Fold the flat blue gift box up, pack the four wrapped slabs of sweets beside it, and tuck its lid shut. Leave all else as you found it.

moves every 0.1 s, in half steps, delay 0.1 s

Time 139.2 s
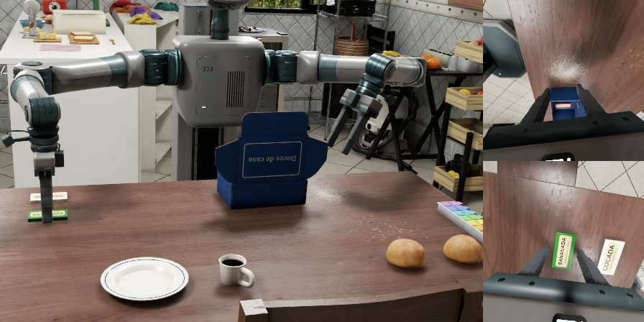C519 R384672615500600500473500596071e352602695 L573641691458588478547500411066e642596779

hold
hold
hold
R504496501
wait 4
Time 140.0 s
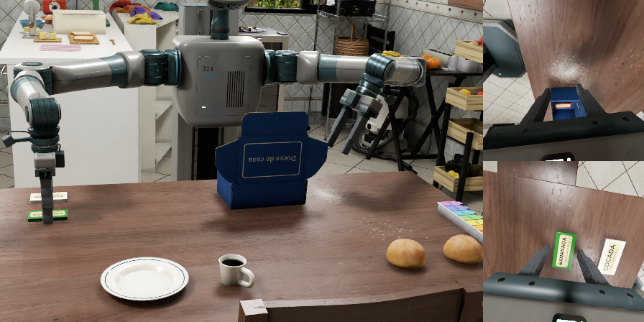C519 R384672615500600500473500596071e352602695 L573641691458588478547500411066e642596779

R500498502500500500475
hold
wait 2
R500492502
R500470502
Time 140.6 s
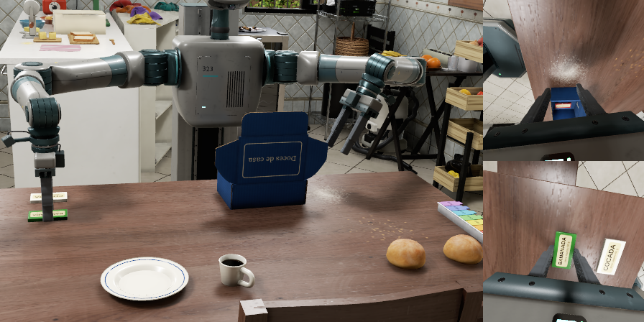C519 R384672615500600500473500596049e352602695 L573641691458588478547500411066e642596779

R505440505500502500500e505472497
R524408513500510500500
R551390528500522500500
R590404547500538500500
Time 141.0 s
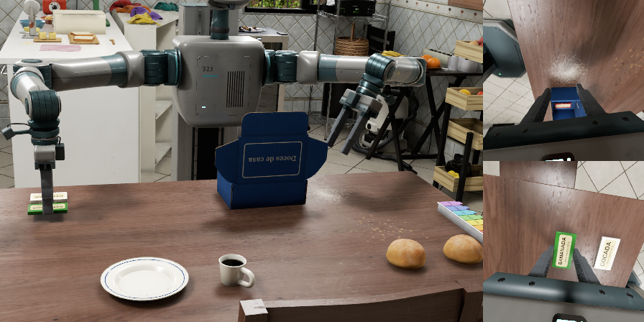C519 R385665616500600500474500597049e352599695 L573641691458588478547500411066e642596779

R623432564500554500500
R645458577502564500500e522480482
R654472581502568500500
R658476582502570500500
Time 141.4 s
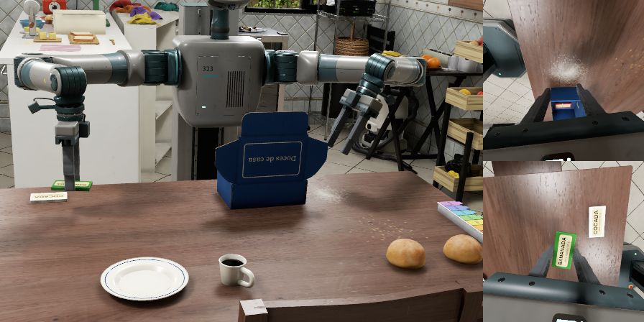C519 R401653624500600500499500600049e353595694 L573641691458588478547500411066e642596779

R660478584500570500500
R660478584500570498500e559478458
R660478584500570498500
R661478585502570498500
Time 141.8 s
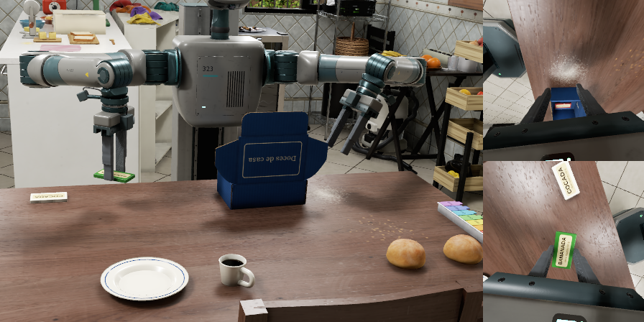C519 R425649636499600499536501593049e360592689 L573641691458588478547500411066e642596779

R661480585502570498500
R662480583502568498500e604470445
R663482579500564498500
R664486573500556498500
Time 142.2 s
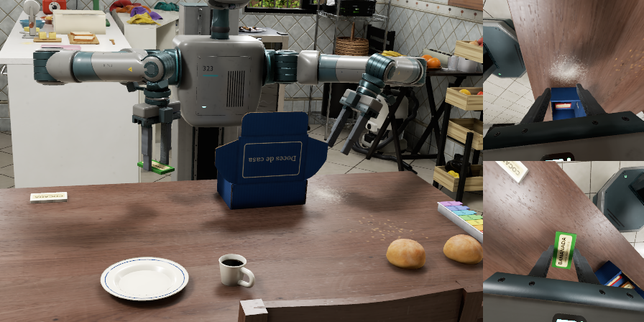C519 R451646648499600500568501574049e373588681 L573641691458588478547500411066e642596779

R666490565500548498500
R667496559500538498500e649480455
R670500554500530498500e658482461
R671502550500524498500e662484470
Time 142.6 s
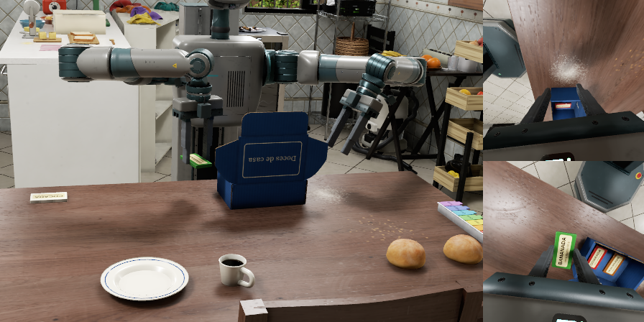C519 R477645659499600500585501552049e393583673 L573641691458588478547500411066e642596779

R672504548500522498500e666486479
R672506546500522498500
R670504546500520498500
R658504543500518500500
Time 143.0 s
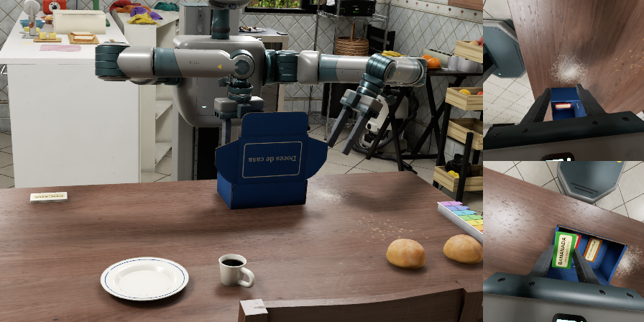C519 R504645666499600500591500540049e419580669 L573641691458588478547500411066e643596779

R639502539498516498500
R594502527498512498500
R550500515
hold
